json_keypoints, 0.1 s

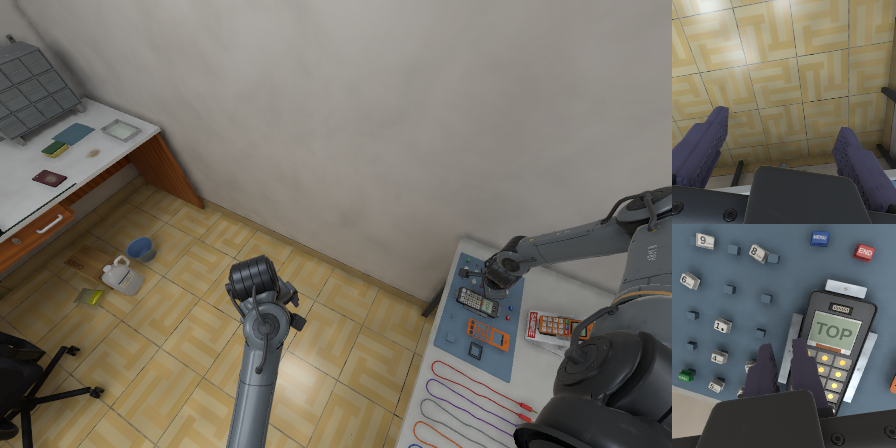R 140 -655 846, -5 -25 -97, -67 73 -15, 16. L 456 -81 1074, 0 0 -100, 0 -100 0, 94. Base. Camera 213 -49 1729, 43 -39 -82, -68 -74 0
{"right": {"points": [146.2, -625.0, 962.3, 152.0, -668.3, 849.0, 127.7, -641.9, 843.5]}, "left": {"points": [456.3, -80.7, 1193.9, 456.3, -137.8, 1073.9, 456.2, -23.8, 1073.9]}, "base": [0.0, 0.0, 0.000]}

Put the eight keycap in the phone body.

{"right": {"points": [133.2, -638.3, 962.1, 141.7, -682.0, 849.2, 113.4, -659.8, 844.3]}, "base": [0.1, 0.2, 0.000]}
